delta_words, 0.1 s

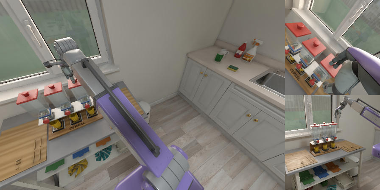R -401 390 518, -5 100 -5, -69 0 72, 46, tips 15 17 122, 24 78 123, 6 78 123, -8 31 78, -18 32 70. Base. Camera 874, 0 71 71, 100 0 0

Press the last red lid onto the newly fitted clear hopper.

done
